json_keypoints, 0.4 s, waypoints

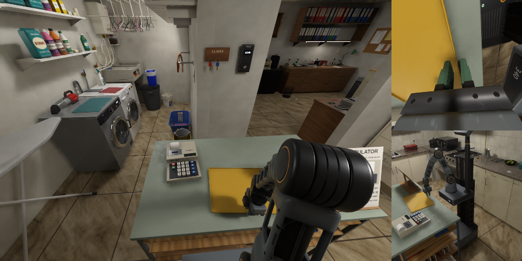R 314 -122 38, 0 0 -100, -99 10 0, 18. Base. Camera 28 159 702, 82 -7 -57, -9 -100 0
{"arm": {"points": [314.1, -121.8, 158.4, 332.3, -123.6, 38.3, 294.9, -119.7, 38.5]}, "base": [0.0, 0.0, 0.000]}

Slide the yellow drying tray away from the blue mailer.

{"arm": {"points": [315.3, -121.9, 138.5, 333.4, -123.7, 18.4, 296.1, -119.8, 18.6]}, "base": [0.1, 0.0, 0.000]}
